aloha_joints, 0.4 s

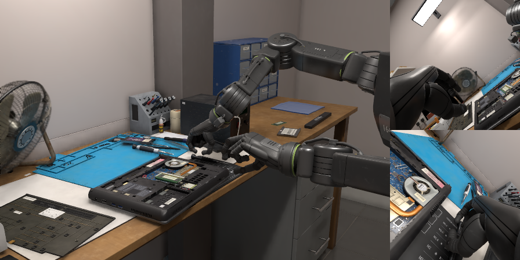R joints 109 54 -126 108 52 -71 104, 551 -311 32, 3 -2 -100, 79 -62 4, 6, tips 14 26 91, 15 53 92, 6 37 62, -9 34 55, -18 34 49. L joints 81 57 -97 123 -23 -28 104, 539 61 146, 59 -49 -64, -49 42 -77, 23, tips 13 -22 105, 20 -57 106, 5 -57 105, -8 -34 55, -18 -33 50. Torso joints 564. Camera 730 846 450, -14 -95 -28, -99 14 0
[1.418, 0.994, -1.690, 2.153, -0.404, -0.490, 1.814, 0.28, 0.013, -0.022, 0.105, 0.020, -0.057, 0.106, 0.005, -0.057, 0.105, -0.008, -0.034, 0.055, -0.018, -0.033, 0.050, 1.901, 0.941, -2.207, 1.891, 0.914, -1.236, 1.814, 0.08, 0.014, 0.026, 0.091, 0.015, 0.053, 0.092, 0.006, 0.037, 0.062, -0.009, 0.034, 0.055, -0.018, 0.034, 0.049, 0.564]

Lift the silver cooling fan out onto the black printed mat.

[1.418, 0.994, -1.691, 2.152, -0.404, -0.490, 1.813, 0.29, 0.013, -0.022, 0.105, 0.020, -0.057, 0.106, 0.005, -0.056, 0.105, -0.008, -0.035, 0.055, -0.018, -0.033, 0.050, 1.946, 0.957, -2.180, 1.904, 0.963, -1.273, 1.764, 0.08, 0.014, 0.026, 0.091, 0.015, 0.053, 0.092, 0.006, 0.037, 0.062, -0.009, 0.034, 0.055, -0.018, 0.034, 0.049, 0.564]
